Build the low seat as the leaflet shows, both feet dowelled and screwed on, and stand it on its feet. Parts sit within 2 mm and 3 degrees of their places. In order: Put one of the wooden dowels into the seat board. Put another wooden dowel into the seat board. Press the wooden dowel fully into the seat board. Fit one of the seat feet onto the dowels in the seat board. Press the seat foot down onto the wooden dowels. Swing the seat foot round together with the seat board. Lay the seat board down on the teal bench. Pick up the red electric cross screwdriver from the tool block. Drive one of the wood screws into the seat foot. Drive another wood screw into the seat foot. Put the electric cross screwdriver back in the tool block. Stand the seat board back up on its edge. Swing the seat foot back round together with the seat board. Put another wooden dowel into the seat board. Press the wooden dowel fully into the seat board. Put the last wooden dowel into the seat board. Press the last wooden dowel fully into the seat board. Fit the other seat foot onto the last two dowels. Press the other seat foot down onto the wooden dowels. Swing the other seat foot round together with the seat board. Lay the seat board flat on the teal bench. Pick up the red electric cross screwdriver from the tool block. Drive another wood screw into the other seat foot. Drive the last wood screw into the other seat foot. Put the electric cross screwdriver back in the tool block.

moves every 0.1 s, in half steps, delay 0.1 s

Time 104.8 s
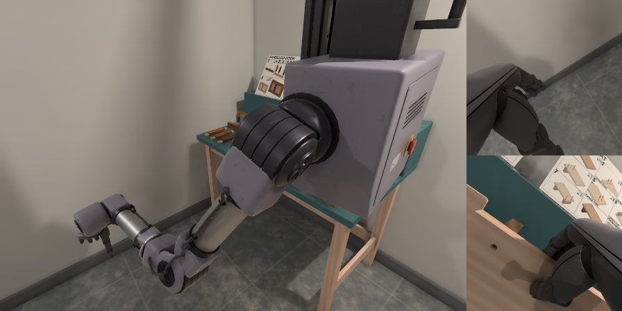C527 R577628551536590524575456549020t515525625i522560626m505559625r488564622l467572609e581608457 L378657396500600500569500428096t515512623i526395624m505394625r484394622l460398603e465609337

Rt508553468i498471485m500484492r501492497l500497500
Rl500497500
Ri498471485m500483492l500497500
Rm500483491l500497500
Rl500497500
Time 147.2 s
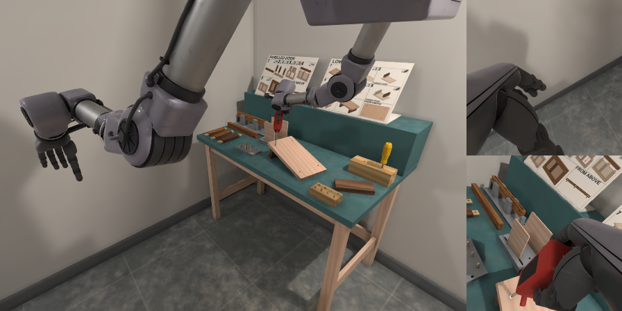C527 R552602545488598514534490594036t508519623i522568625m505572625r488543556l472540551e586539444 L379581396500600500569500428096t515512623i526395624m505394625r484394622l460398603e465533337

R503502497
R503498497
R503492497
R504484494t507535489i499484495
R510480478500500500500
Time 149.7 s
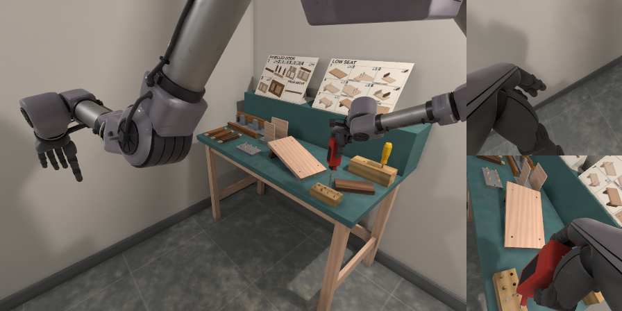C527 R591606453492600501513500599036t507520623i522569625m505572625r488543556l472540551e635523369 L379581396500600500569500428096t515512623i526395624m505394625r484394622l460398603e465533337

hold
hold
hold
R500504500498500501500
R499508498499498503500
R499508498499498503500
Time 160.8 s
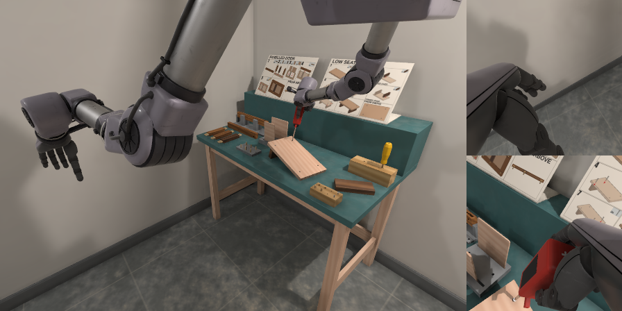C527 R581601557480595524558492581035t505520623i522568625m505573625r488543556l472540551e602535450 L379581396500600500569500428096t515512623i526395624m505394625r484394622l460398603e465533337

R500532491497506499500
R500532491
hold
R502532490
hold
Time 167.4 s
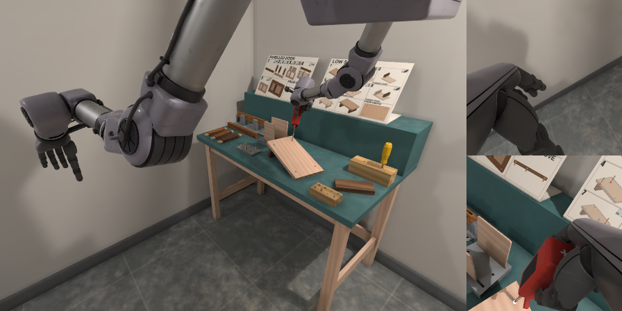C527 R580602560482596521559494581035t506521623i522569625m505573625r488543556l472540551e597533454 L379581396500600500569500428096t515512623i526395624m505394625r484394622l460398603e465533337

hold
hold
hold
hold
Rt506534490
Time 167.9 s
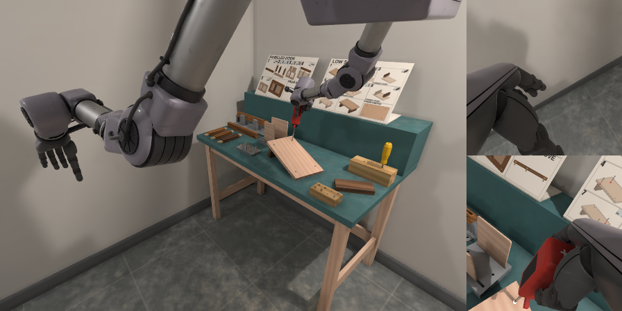C527 R580602560482596521559494581035t506521623i522569625m505573625r488543556l472540551e597533454 L379581396500600500569500428096t515512623i526395624m505394625r484394622l460398603e465533337

hold
hold
hold
hold
R501508497
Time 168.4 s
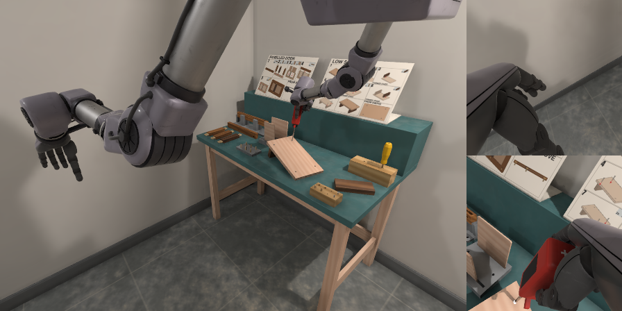C527 R580602560481596521559494581035t505521623i522569625m505573625r488543556l472540551e597533454 L379581396500600500569500428096t515512623i526395624m505394625r484394622l460398603e465533337

hold
hold
hold
hold
hold
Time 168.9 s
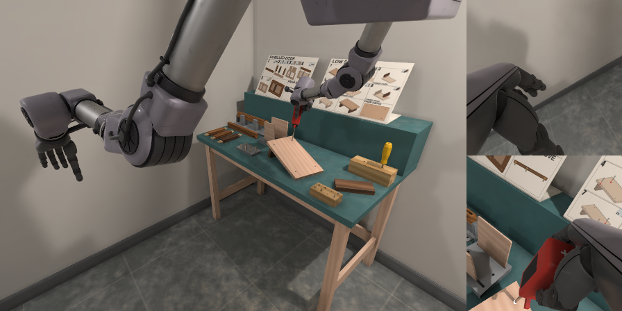C527 R580602560481596521559494581035t505521623i522569625m505573625r488543556l472540551e597533454 L379581396500600500569500428096t515512623i526395624m505394625r484394622l460398603e465533337

hold
hold
hold
hold
hold
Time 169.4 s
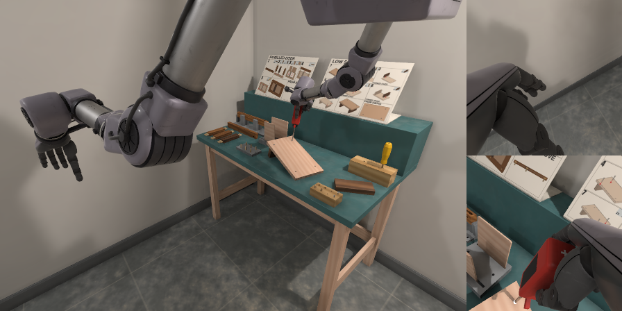C527 R580602560481596521559494581035t505521623i522569625m505573625r488543556l472540551e597533454 L379581396500600500569500428096t515512623i526395624m505394625r484394622l460398603e465533337

hold
hold
hold
hold
hold
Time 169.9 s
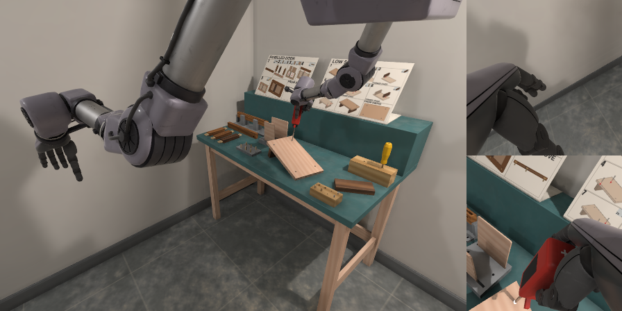C527 R580602560481596521559494581035t505521623i522569625m505573625r488543556l472540551e597533454 L379581396500600500569500428096t515512623i526395624m505394625r484394622l460398603e465533337

hold
hold
hold
hold
hold
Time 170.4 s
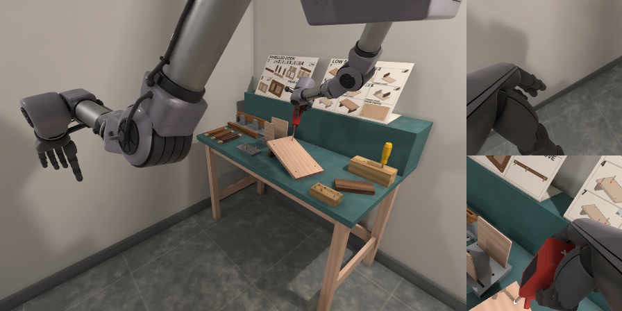C527 R580602560481596521559494581035t505521623i522569625m505573625r488543556l472540551e597533454 L379581396500600500569500428096t515512623i526395624m505394625r484394622l460398603e465533337

hold
hold
hold
hold
R502514495
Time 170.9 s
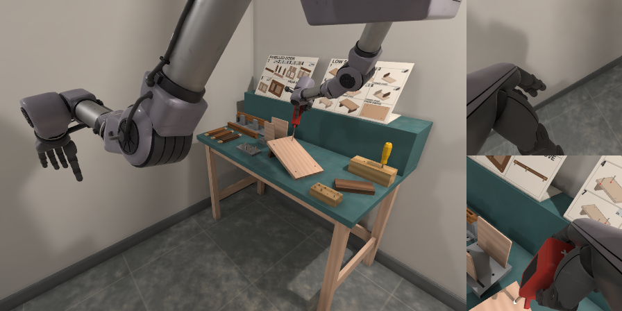C527 R580602560481596521559494581035t505521623i522569625m505573625r488543556l472540551e597533454 L379581396500600500569500428096t515512623i526395624m505394625r484394622l460398603e465533337

R501518493
R501522488500502500500
R500528487
R501532484t513535490
R501536482497502499500
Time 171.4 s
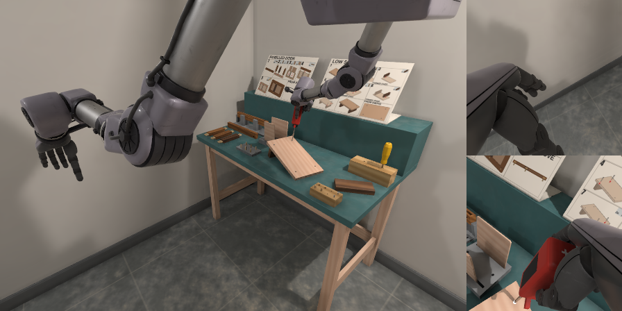C527 R581602560481596521559494580035t505521623i522569625m505573625r488543556l472540551e597534454 L379581396500600500569500428096t515512623i526395624m505394625r484394622l460398603e465533337

R500540480
R500542480
hold
R502542481
hold
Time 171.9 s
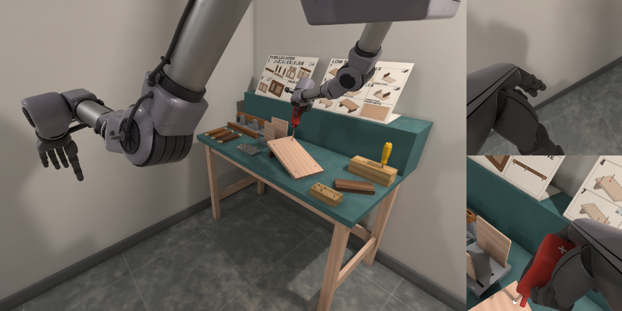C527 R581603559482596521559494580036t513520624i523570625m505572624r488543556l472540551e597534454 L379581397500600500569500428096t515512623i526395624m505394625r484394622l460398603e465533337

hold
R502542479
hold
hold
hold
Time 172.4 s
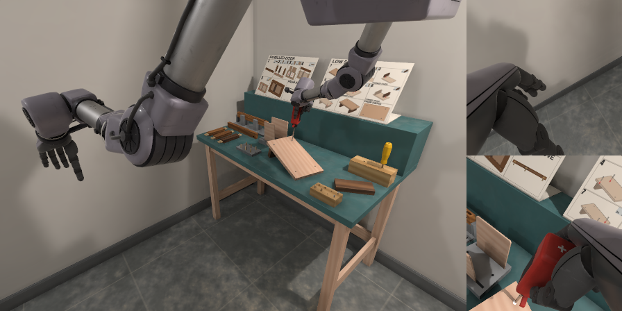C527 R581603560482596522559493580036t513520624i523570625m505571624r488543556l472540551e597534454 L379581397500600500569500428096t515512623i526395624m505394625r484394622l460398603e465533337

hold
hold
hold
hold
R501534482
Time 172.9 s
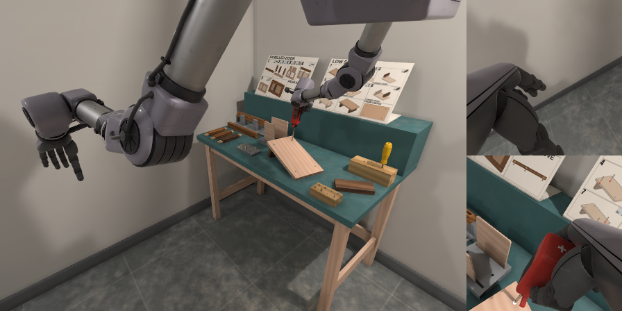C527 R581603560482596522559493580036t513520624i523570625m505571624r488543556l472540551e597534454 L379581397500600500569500428096t515512623i526395624m505394625r484394622l460398603e465533337

R500528487
R500522491
R500516496500502500500
R501510497
R500504500500500500500
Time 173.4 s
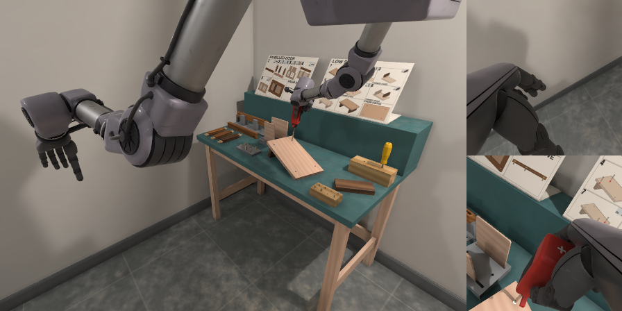C527 R580602560482596521560494580036t513520624i523570625m505571624r488543556l472540551e597534454 L379581396500600500569500428096t515512623i526395624m505394625r484394622l460398603e465533337

R500504500
hold
hold
hold
hold
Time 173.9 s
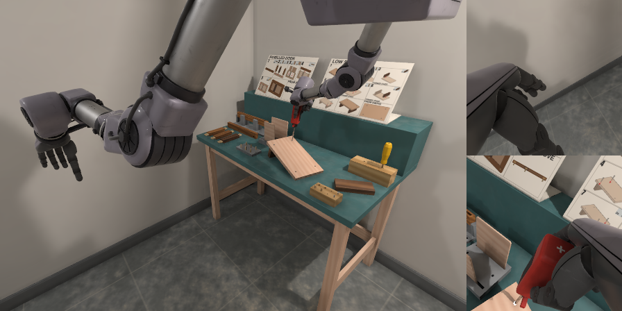C527 R580602560482596521560494580036t513520624i523571625m505572625r488543556l472540551e597533455 L379581396500600500569500428096t515512623i526395624m505394625r484394622l460398603e465533337

hold
hold
R502506499
hold
hold
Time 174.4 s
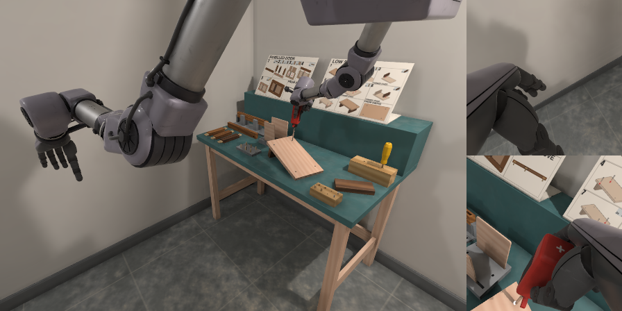C527 R580602560481596521560494580036t513521624i523571625m505572625r488543556l472540551e597533455 L379581396500600500569500428096t515512623i526395624m505394625r484394622l460398603e465533337

R501506497t506535489m500482494
hold
hold
hold
hold
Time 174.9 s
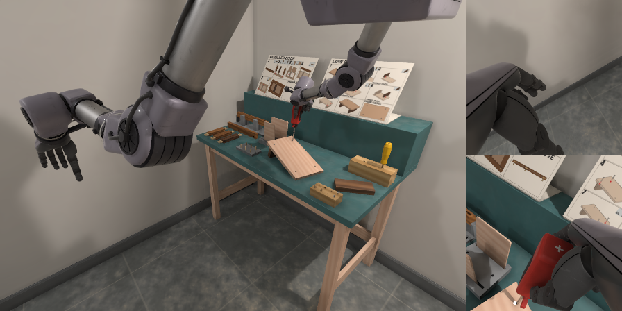C527 R581602560482596521560494580036t513520624i523571625m505572625r488543556l472540551e596533455 L379581396500600500569500428096t515512623i526395624m505394625r484394622l460398603e465533337

hold
hold
hold
hold
hold
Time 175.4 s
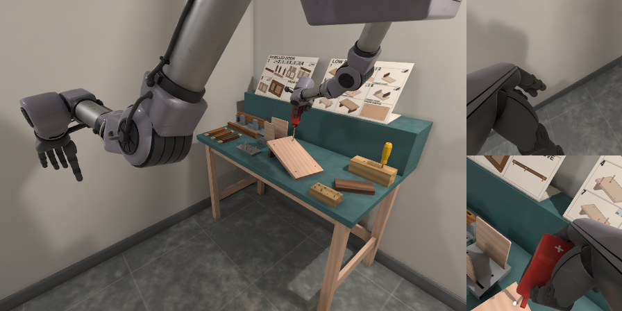C527 R581602560482596521560494580036t513520624i523571625m505572625r488543556l472540551e596533455 L379581396500600500569500428096t515512623i526395624m505394625r484394622l460398603e465533337

hold
hold
hold
hold
hold
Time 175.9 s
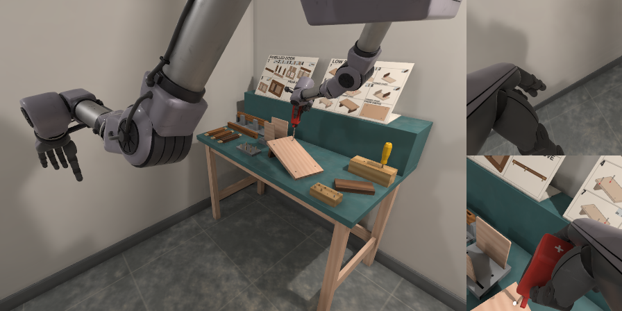C527 R581602560482596521560494580036t513520624i523571625m505572625r488543556l472540551e596533455 L379581396500600500569500428096t515512623i526395624m505394625r484394622l460398603e465533337

hold
hold
hold
hold
hold
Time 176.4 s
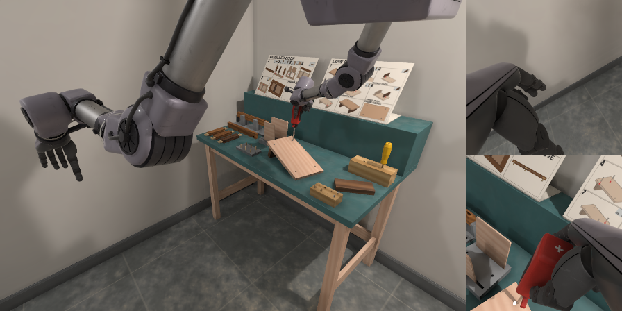C527 R581602560482596521560494580036t513520624i523571625m505572625r488543556l472540551e596533455 L379581396500600500569500428096t515512623i526395624m505394625r484394622l460398603e465533337

hold
hold
hold
hold
hold
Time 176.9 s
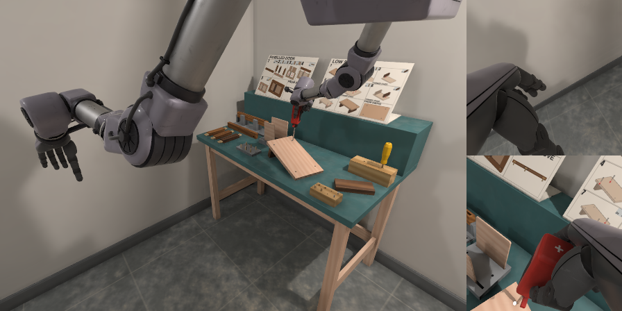C527 R581602560482596521560494580036t513520624i523571625m505572625r488543556l472540551e596533455 L379581396500600500569500428096t515512623i526395624m505394625r484394622l460398603e465533337

hold
hold
hold
hold
hold
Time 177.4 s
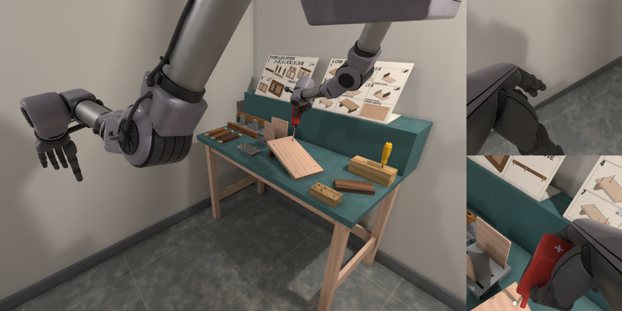C527 R581602560482596521560494580036t513520624i523571625m505572625r488543556l472540551e596533455 L379581396500600500569500428096t515512623i526395624m505394625r484394622l460398603e465533337

hold
hold
hold
hold
hold
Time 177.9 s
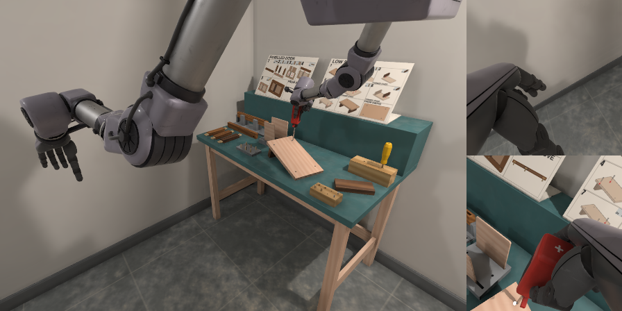C527 R581602560482596521560494580036t513520624i523571625m505572625r488543556l472540551e596533455 L379581396500600500569500428096t515512623i526395624m505394625r484394622l460398603e465533337

hold
hold
hold
hold
hold
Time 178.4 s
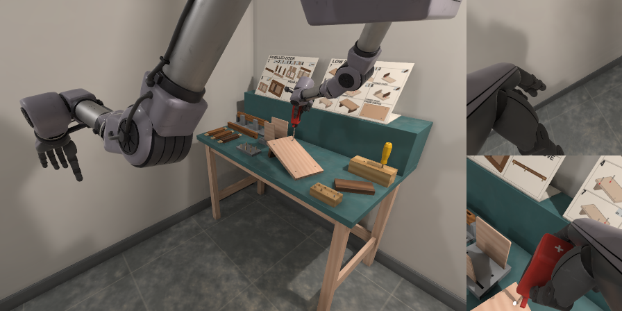C527 R581602560482596521560494580036t514520624i523571625m505572625r488543556l472540551e596533455 L379581396500600500569500428096t515512623i526395624m505394625r484394622l460398603e465533337

hold
hold
hold
hold
hold
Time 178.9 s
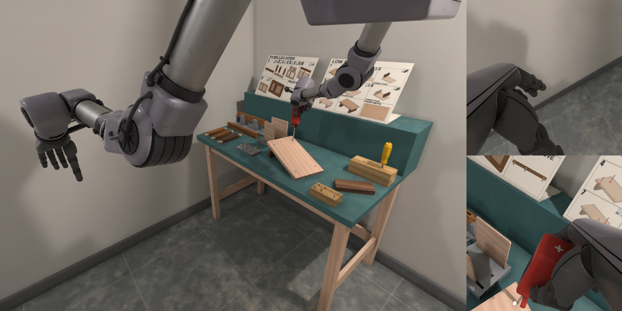C527 R581602560482596521560494580036t514520624i523571625m505571625r488543556l472540551e596533455 L379581396500600500569500428096t515512623i526395624m505394625r484394622l460398603e465533337

hold
hold
hold
hold
hold
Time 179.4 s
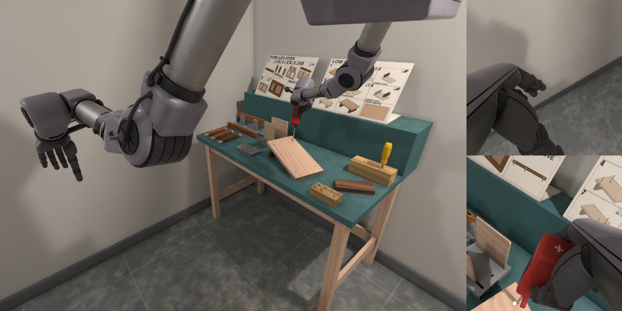C527 R581602560482596521560494580036t514520624i523571625m505571625r488543556l472540551e596533455 L379581396500600500569500428096t515512623i526395624m505394625r484394622l460398603e465533337

hold
hold
hold
hold
hold
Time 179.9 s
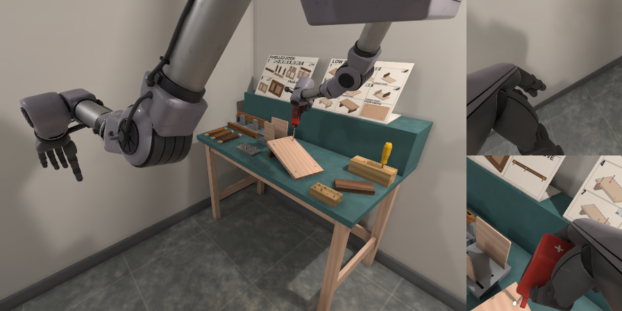C527 R581602560482596521560494580036t514520624i523571625m505571625r488543556l472540551e596533455 L379581396500600500569500428096t515512623i526395624m505394625r484394622l460398603e465533337

R500508496
R501512493
R500516491
R499520489
R501524488
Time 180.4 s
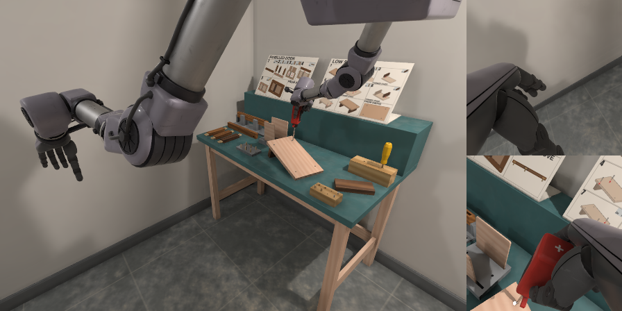C527 R581602560482596521560493580036t514520624i523571625m505571625r488543556l472540551e597533455 L379581396500600500569500428096t515512623i526395624m505394625r484394622l460398603e465533337

R502528486497502499500t503535488i499483495m500483494
R501532484
R501534482
R502538479
R503540479496502500500
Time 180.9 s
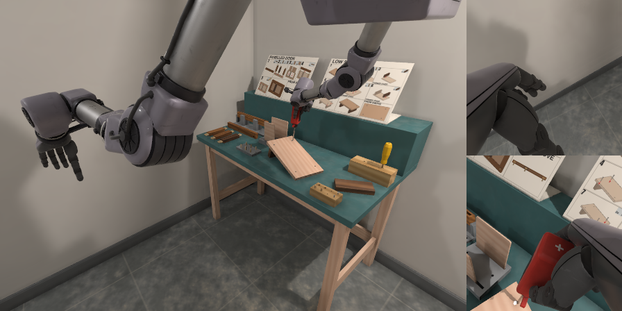C527 R580603560482596522560493580036t514520624i523571625m505571624r488543556l472540551e596534454 L379581397500600500569500428096t515512623i526395624m505394625r484394622l460398603e465533337

R502540479
R502540479
hold
hold
hold
